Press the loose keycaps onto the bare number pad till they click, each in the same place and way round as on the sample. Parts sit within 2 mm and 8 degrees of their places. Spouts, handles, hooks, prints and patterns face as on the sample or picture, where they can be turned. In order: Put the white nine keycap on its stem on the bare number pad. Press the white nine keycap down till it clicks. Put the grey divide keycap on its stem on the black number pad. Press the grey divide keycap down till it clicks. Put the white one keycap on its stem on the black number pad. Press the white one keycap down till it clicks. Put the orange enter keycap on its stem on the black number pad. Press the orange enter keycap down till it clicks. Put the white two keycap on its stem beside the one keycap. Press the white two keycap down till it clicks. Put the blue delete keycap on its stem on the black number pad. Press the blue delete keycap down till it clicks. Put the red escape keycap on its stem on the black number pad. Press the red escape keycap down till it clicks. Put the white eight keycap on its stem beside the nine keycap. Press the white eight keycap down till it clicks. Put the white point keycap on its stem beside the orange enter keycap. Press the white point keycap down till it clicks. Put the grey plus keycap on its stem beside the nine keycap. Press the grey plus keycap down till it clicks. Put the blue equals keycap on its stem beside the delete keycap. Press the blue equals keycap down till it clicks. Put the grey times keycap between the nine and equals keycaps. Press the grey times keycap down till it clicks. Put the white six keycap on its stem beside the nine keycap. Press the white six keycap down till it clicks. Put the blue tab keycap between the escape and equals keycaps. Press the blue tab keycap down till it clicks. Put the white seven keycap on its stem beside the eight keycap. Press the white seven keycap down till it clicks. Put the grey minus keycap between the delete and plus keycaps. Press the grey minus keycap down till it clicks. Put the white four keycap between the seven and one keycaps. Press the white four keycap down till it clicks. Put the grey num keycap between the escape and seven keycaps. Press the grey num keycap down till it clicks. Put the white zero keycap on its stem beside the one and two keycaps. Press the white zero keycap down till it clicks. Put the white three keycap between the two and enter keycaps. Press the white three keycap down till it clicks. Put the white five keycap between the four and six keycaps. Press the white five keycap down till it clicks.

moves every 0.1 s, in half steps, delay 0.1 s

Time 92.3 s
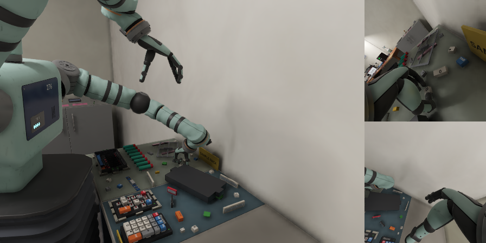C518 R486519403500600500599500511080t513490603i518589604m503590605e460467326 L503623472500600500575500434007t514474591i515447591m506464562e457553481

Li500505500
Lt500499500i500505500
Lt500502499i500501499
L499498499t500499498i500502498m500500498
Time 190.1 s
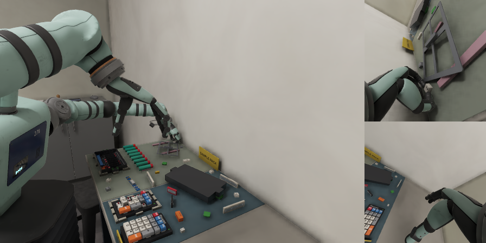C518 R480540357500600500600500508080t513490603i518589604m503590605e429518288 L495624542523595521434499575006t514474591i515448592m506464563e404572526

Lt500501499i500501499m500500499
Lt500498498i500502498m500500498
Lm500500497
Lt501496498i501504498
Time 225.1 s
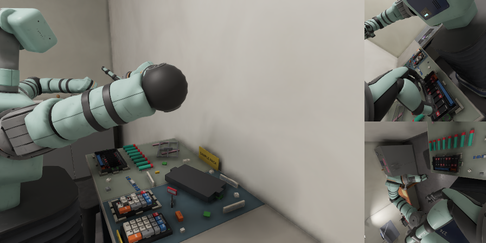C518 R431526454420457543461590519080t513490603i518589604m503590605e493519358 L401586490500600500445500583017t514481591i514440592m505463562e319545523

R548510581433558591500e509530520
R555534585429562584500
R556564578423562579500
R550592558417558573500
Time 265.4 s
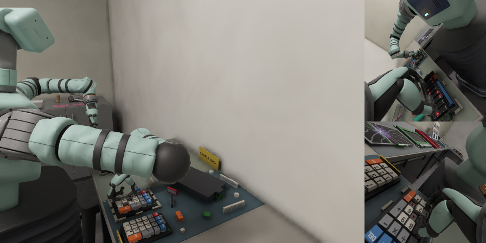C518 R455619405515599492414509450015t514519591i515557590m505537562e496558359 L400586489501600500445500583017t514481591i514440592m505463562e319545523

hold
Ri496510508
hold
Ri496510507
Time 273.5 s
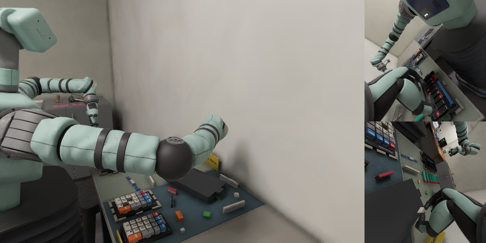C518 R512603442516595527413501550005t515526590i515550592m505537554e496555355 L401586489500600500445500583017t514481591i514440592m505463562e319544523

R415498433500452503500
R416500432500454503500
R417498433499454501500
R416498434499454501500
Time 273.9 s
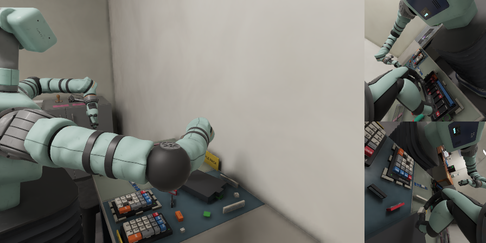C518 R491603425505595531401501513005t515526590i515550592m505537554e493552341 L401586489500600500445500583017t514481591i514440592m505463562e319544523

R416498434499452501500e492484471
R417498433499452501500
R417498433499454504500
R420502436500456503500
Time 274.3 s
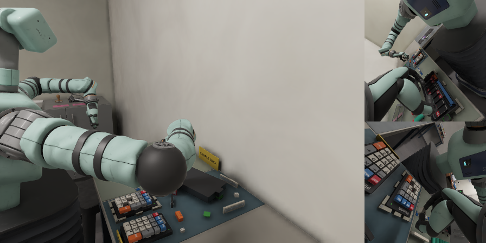C518 R473603411494595531402501478005t515526590i515550592m505537554e491549334 L401586489500600500445500583017t514481591i514440592m505463562e319544523

R431512445499462501500
R445522456499468501500
R465534473499480501500
R483542486499490501500
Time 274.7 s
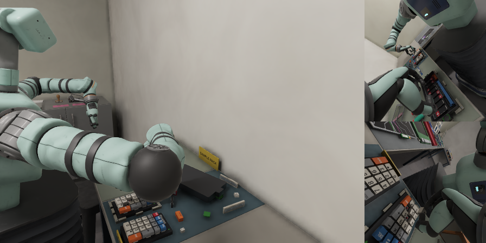C518 R460606401487595528411501455005t515526590i515550592m505537554e490549331 L401586489500600500445500583017t514481591i514440592m505463562e319545523

R493540496
R497530497
R497516497
R499506499
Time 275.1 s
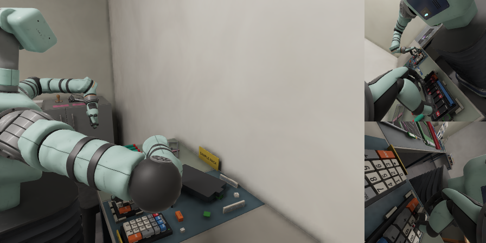C518 R457615399484595527413500451005t515526590i515550592m505537554e490555332 L401586489500600500445500583017t514481591i514440592m505463562e319545523

hold
R499498499
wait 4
R500498500
hold
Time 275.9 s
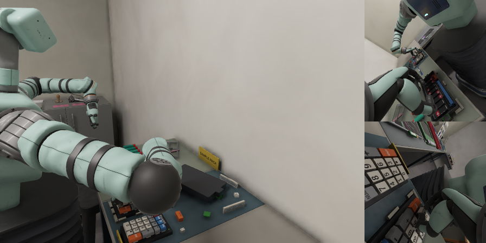C518 R457616399485595527413500451005t515526590i515550592m505537554e490556332 L401586489500600500445500583017t514481591i514440592m505463562e319545523

R500498500
hold
hold
R499500499
R499502499500498500500
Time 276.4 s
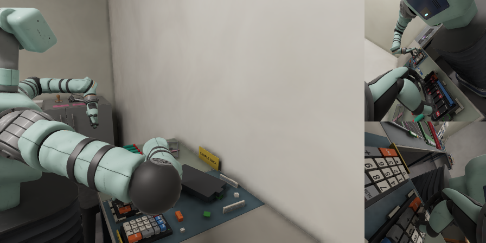C518 R458616399485595527413500451005t515526590i515550592m505537554e490556332 L401586489500600500445500583017t514481591i514440592m505463562e319545523

R499504499
R499504499
R499502499
R499500499
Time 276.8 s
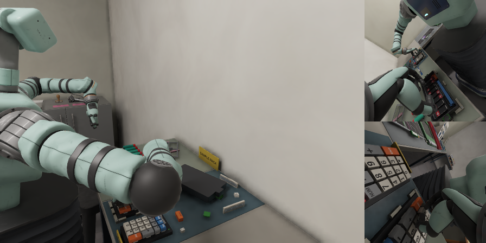C518 R458618399484595526413500450005t515526590i515550592m505537554e490557332 L401586489500600500445500583017t514481591i514440592m505463562e319545523

hold
hold
R497498500499500499500t500503499i501497498
R497500500497500497500t500501500i500499500
R499498499t500499500i500501500
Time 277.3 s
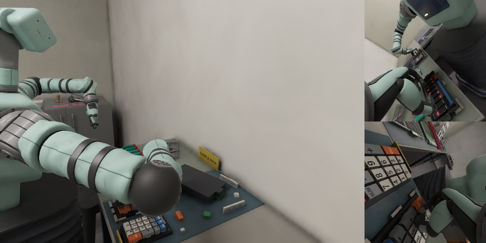C518 R458618399485595526413500450005t515526590i515550592m505537554e490557333 L401586489500600500445500583017t514481591i514440592m505463562e319545523

R499496499t500499500i500502500
R499492499t500498500i500503500
R499488499500500497500t500497500i500503500
R503488503493500493500t500494501i499507500m500500501
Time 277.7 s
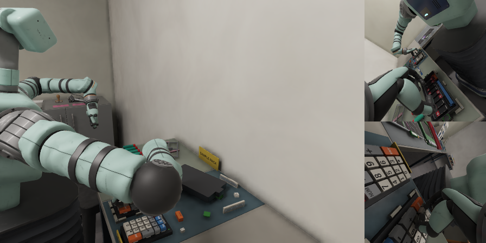C518 R458618399485596525413500450007t515525591i515552592m505537554e490557333 L401586489500600500445500583017t514481591i514440592m505463562e319545523

R507492507485500486500t499495500i499507500m500499504
R512496508478500479500m500500505
R513498510470502474500m500500505
R512498511468502473500m500500504
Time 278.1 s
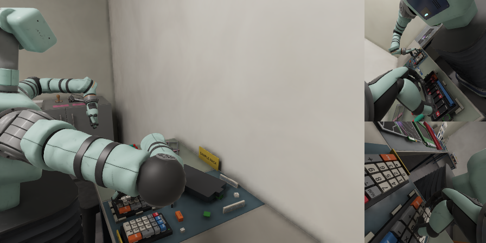C518 R460616400498599512413504450016t514519591i514559592m505537558e494556342 L401586489500600500445500583017t514481591i514440592m505463562e319545523

R510498510471500473500m500500503
R507500507480500481500
R503502503490500490500m500500501
R501508499
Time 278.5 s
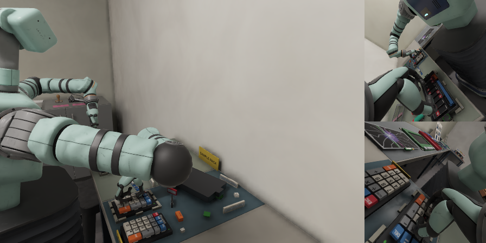C518 R463617402514599493414509449017t514519591i514560592m505537562e496555353 L401586490500600500445500583017t514481591i514440592m505463562e319544523

R500516497
R500518497501500499500
R503520500503500497500
R506520500i499502503
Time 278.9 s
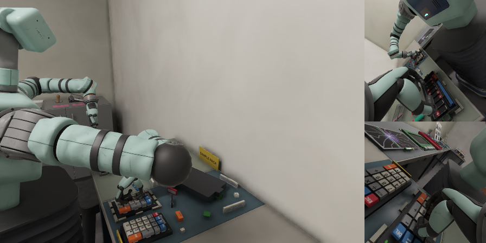C518 R462619402515599492414510449016t514519590i515558589m505537562e496557353 L400586489501600500445500583017t514481591i514440592m505463562e319545523

R506520500i498503504
R506520500i498503505
Ri498504506
R506520500t499500501i497504507
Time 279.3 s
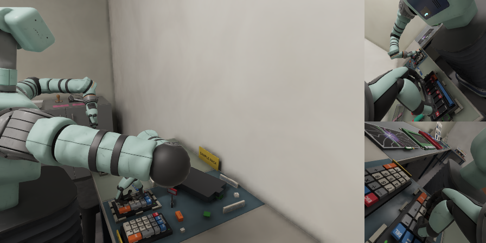C518 R463619402515599493414509449016t514519590i515558588m505537562e496557353 L401586489500600500445500583017t514481591i514440592m505463562e319545523

hold
R506518500i497505508
R506510500
R506494500i497506508
R504466501i497506507
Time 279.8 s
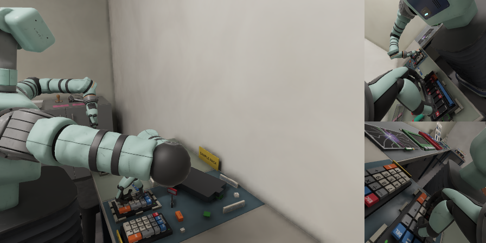C518 R463618402515599493414509449016t514519591i514559591m505537562e496556353 L401586490500600500445500583017t514481591i514440592m505463562e319545523

R501440499503502497500
R497426497501508499500i500498498
R496430496501516501500i501496495
R497444497503530506500i501496495
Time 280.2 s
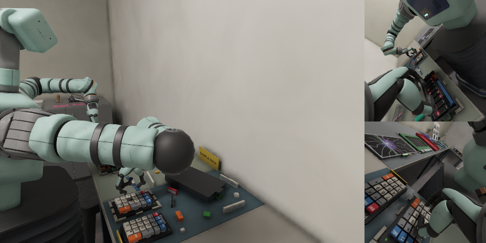C518 R463606402516598493412511453018t513519591i513562595m505537562e496548352 L401586490500600500445500583017t514481591i514440592m505463562e319544523

R499456499506542508500
R501468499507552510500
R500476497507558510500t501500500
R498478496509558508500
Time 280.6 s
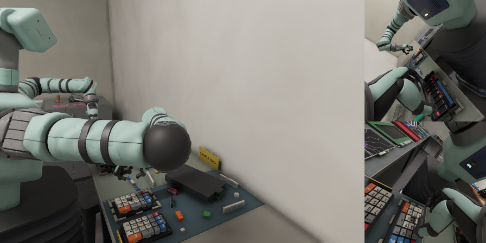C518 R463597402506600494400506492017t513519591i514560592m505537562e493540339 L401586490500600500445500583017t514481591i514440592m505463562e319544523

R497478497510556507500
R497480497509548505500
R499486499507536504500
R499492499506522503500
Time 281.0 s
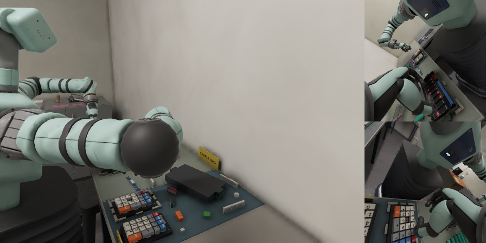C518 R463593402501600499404501529017t514519591i514560592m505537562e487535327 L401586489500600500445500583017t514481591i514440592m505463562e319544523

R499494499501510501500
hold
R499498499
hold
hold
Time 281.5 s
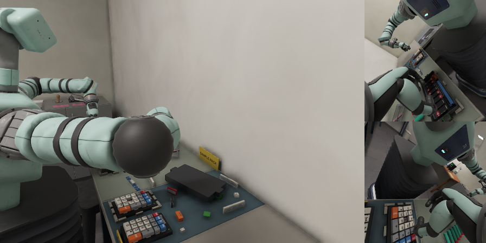C518 R463592402500600500406500533017t514519591i514560592m505537562e486534326 L401586489500600500445500583017t514481591i514440592m505463562e319545523

hold
R501498499499502499500
R507500498494508497500
R516504498489516495500
R524508498483524489500
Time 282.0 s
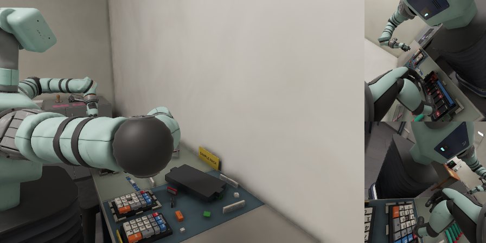C518 R464593402501600496407503537017t514519591i514560592m505537562e487534326 L401586489500600500445500583017t514481591i514440592m505463562e319544523

R531508499478532485500e509514508
R540508502474542484500e507516510
R548512501474552481500e509518511 Le501506501
R555510505474560478500e509520511
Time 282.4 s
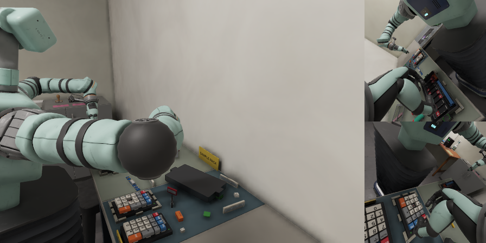C518 R474596401509596474426524563017t514519591i514560592m505537562e488537328 L401586489500600500445500583017t514481591i514440592m505463562e319545523

R561508508477570475500e509522514
R565506509479580472500e509526514
R570504514485588469500e509526514
R575500516492594468500e507526513
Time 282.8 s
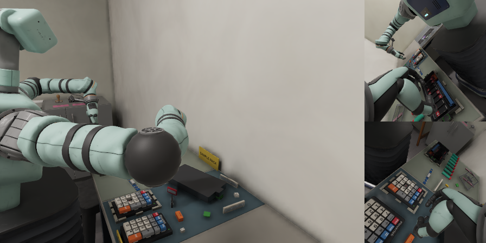C518 R489598403505589454480546587017t514519591i514560592m505537562e490542331 L401586489500600500445500583017t514481591i514440592m505463562e319545523

R577498515499598469500e506528511
R578496516508598469500e506528514
R580492515515598470500e505528513
R578490513520594470500e503528508
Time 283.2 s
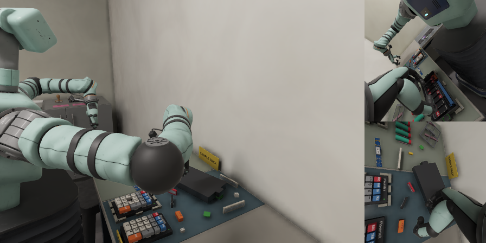C518 R506597407490591460554539574017t514519591i514560592m505537562e491548333 L401586489500600500445500583017t514481591i514440592m505463562e319545523

R574486509525588471500e502526507
R569484505526580472500e502526507
R562484501526570475500e502526510
R554484498523560478500e502520507
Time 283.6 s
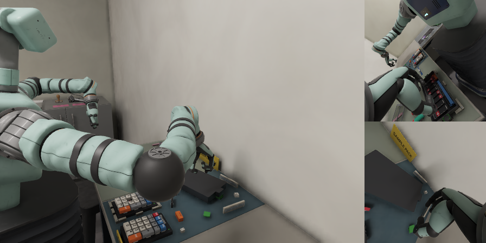C518 R522595409491598485594514532017t514519591i514560592m505537562e491553335 L401586489500600500445500583017t514481591i514440592m505463562e319545523

R542484496521548481500e500516506
R531486496517536485500e500514503
R520488497512522490500e500510503
R507494498505510494500
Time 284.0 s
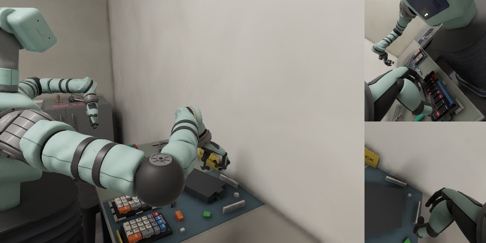C518 R530593409498600498600502506017t514519591i514560592m505537562e491555335 L401586489500600500445500583017t514481591i514440592m505463562e319545523

R501496499
hold
hold
R501500501t500502500i500498500
R509506505t500503499i501498499
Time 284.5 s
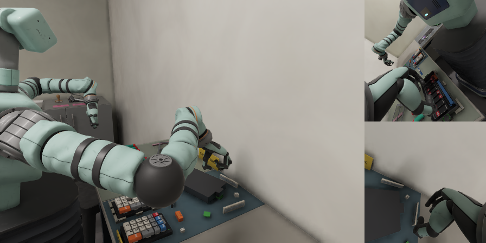C518 R531592409500600500600500503017t514519591i514560592m505537562e491555335 L401586489500600500445500583017t514481591i514440592m505463562e319545523

R527518512t500509497i501491497m500500498
R546530518t500502500i500499500m500500501
R562542528501500499500t500506498i501493498m500500499
R570552533t500497501i500502501m500500501
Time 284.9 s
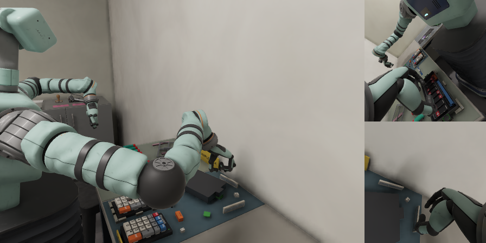C518 R539598413499600500600501503009t514524590i515555590m505537562e493562342 L401586489500600500445500583017t514481591i514440592m505463562e319545523

R563564529t500501499i500497499
R552570524t500497502i499503502
R533566515t500498501
R514560505t500498501
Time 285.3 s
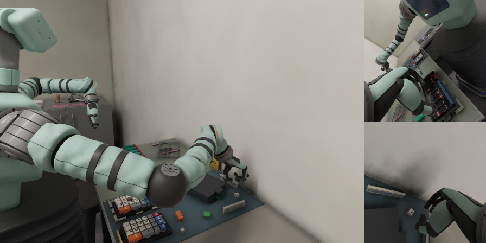C518 R551611419499600500600501503008t514524590i515553590m505537562e493568351 L401586490500600500445500583017t514481591i514440592m505463562e319545523

R503548500
R499532499
R499516499
R499506499
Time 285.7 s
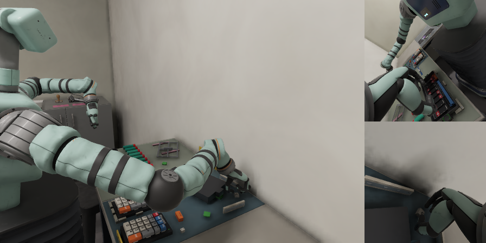C518 R553623420500600500600500503011t514523590i514556592m505537562e491574354 L401586489500600500445500583017t514481591i514440592m505463562e319545523

hold
R499498499
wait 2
R499498499t500503500i500497500
Rt501505500i501495500
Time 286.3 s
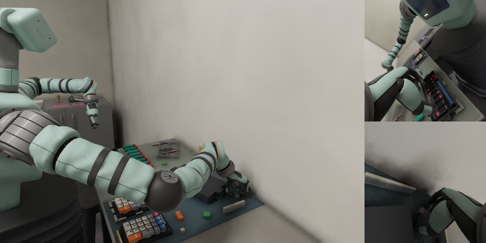C518 R553624420500600500600500503010t514523591i514555592m505537562e491574354 L401586489500600500445500583017t514481591i514440592m505463562e319545523

Ri501495500
Rt500503500i501495500
Rt500497500i500499500
Rt500500499i500497498m500500499
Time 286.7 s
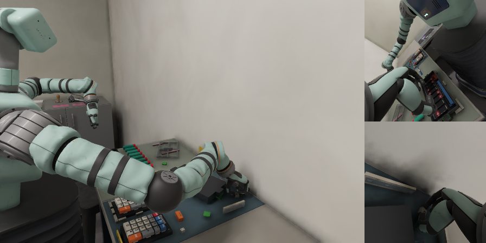C518 R553624420500600500600500503005t515526591i515551592m505537562e491574354 L401586489500600500445500583017t514481591i514440592m505463562e319545523

Rt500502498m500500497
hold
Rt500504499i500497499m500500497
Rm500500497
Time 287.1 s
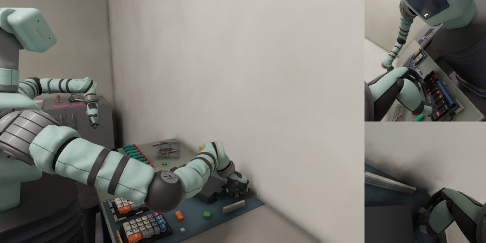C518 R553624420500600500600500503005t515526590i515550591m506537559e491574354 L401586489500600500445500583017t514481591i514440592m505463562e319545523

Ri501496499
R499494499m500500497
R499482499i501495498
R499466499
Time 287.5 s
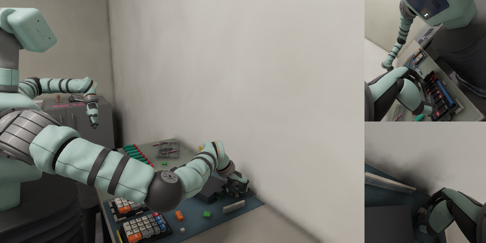C518 R553622420500600500600500503005t515526590i515550592m506537556e491573354 L401586489500600500445500583017t514481591i514440592m505463562e319545523

R496448499500496500500
R490436499500490500500
R477444495500478500500
R464460491500462500500
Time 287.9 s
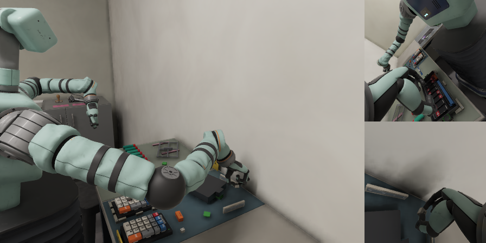C518 R552612420500600500600500509005t515526591i515550592m506537555e492570352 L401586489500600500445500583017t514481591i514440592m505463562e319545523

R452478490500448500500
R443492490500438500500e488480439
R439498489501434501500
R437498488500432503500
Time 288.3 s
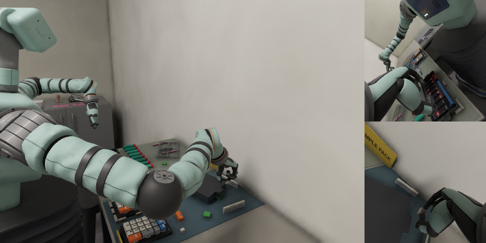C518 R541608418501600500587499548005t515526591i515550592m506537555e491565339 L401586489500600500445500583017t514481591i514440592m505463562e319545523

R439498489499432501500
R437498490501432501500
R437498490501432501500
R439498489499432501500
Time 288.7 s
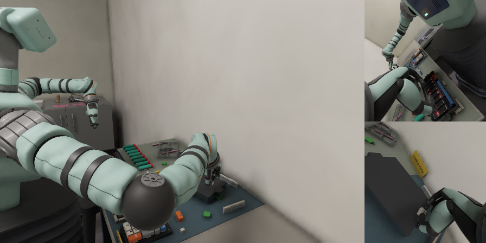C518 R528609416501600500552499585005t515526591i515550592m506537555e487561329 L401586489500600500445500583017t514481591i514440592m505463562e319545523

R439498489500432503500
R437498488501432501500
R437498490501432501500
R437498490499432501500
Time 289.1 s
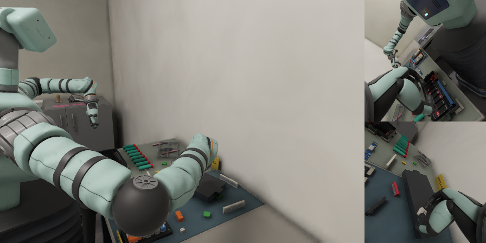C518 R512609413501600500496500600005t515526591i515550592m506537555e485560324 L401586489500600500445500583017t514481591i514440592m505463562e319545523

R437498490499432501500
R437500490500432503500
R439498489501432501500
R437498488500432500500
